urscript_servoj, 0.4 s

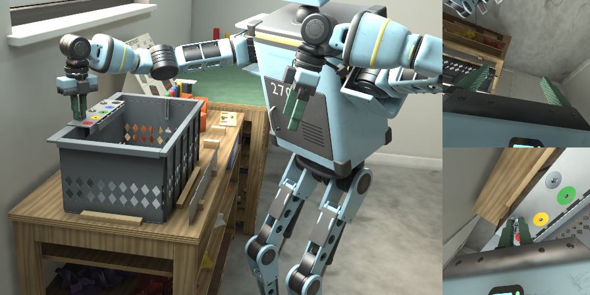R joints 94 27 -42 46 51 -107 -90, 644 -373 253, -1 1 -100, -99 -12 1, 12. L joints 143 66 -99 132 -72 86 -152, 367 249 383, 16 -13 -98, 62 78 0, 110. Torso joints 457. Base. Camera 1143 991 703, -57 -74 -36, -80 60 5
servoj([1.6437, 0.4771, -0.7348, 0.8083, 0.8866, -1.8651, -1.5659]) # right
rq_move(227) # right
servoj([2.4922, 1.1458, -1.7309, 2.3003, -1.2559, 1.5012, -2.6572]) # left
rq_move(0) # left
set_torso([0.457])
set_base([0.000, 0.000, 0.0000])

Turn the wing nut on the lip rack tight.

servoj([1.6236, 0.4476, -0.6493, 0.7998, 0.7998, -1.8892, -0.6411]) # right
rq_move(239) # right
servoj([2.4908, 1.1462, -1.7320, 2.2998, -1.2569, 1.5004, -2.6583]) # left
set_base([0.000, 0.000, 0.0002])
